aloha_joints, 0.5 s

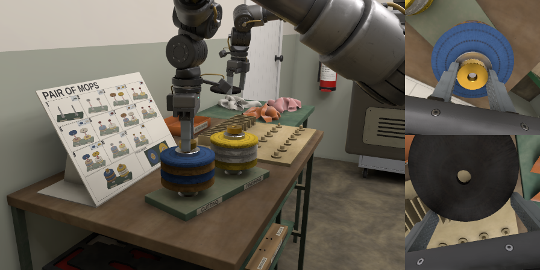R joints 119 41 -132 70 -73 24 -59, 608 -481 165, 8 -3 -100, -9 -100 3, 106. L joints 124 24 -126 117 -58 19 -162, 474 195 148, 0 0 -100, -33 94 0, 41. Torso joints 714. Camera 93 913 405, 41 -87 -28, -90 -43 0
[2.172, 0.411, -2.196, 2.044, -1.015, 0.327, -2.821, 0.37, 2.072, 0.712, -2.306, 1.224, -1.267, 0.418, -1.028, 0.97, 0.714]

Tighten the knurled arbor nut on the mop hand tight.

[2.142, 0.431, -2.148, 2.045, -1.058, 0.315, -1.900, 0.47, 2.072, 0.714, -2.304, 1.228, -1.266, 0.415, -1.026, 0.88, 0.715]
